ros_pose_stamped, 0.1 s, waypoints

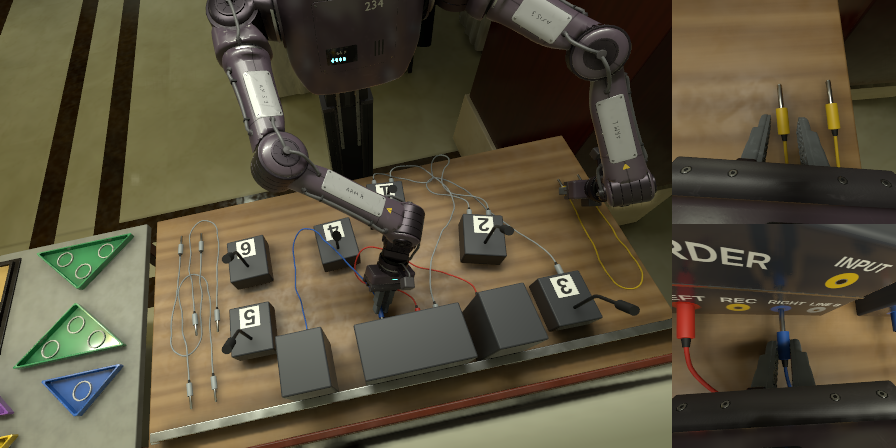R 562 -49 38, 50 -32 -80, 0 -93 37, 13. L 349 553 26, -49 8 -87, 17 99 0, 28. Base. Camera 803 -125 976, -47 1 -88, 19 98 -9
right_pose: {position: {x: 0.5621, y: -0.0488, z: 0.0381}, orientation: {x: 0.949, y: 0.050, z: 0.252, w: 0.184}}
right_gripper: {position: 0.0125}
left_pose: {position: {x: 0.3494, y: 0.5527, z: 0.0263}, orientation: {x: -0.081, y: -0.962, z: -0.020, w: 0.258}}
left_gripper: {position: 0.0282}
base: {forward: 0.0000, left: 0.0000, turn_left: 0.000}

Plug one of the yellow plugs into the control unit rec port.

right_pose: {position: {x: 0.5777, y: -0.0467, z: 0.0381}, orientation: {x: 0.949, y: 0.051, z: 0.254, w: 0.181}}
right_gripper: {position: 0.0002}
left_pose: {position: {x: 0.3471, y: 0.5511, z: 0.0143}, orientation: {x: -0.085, y: -0.962, z: -0.020, w: 0.259}}
left_gripper: {position: 0.0002}
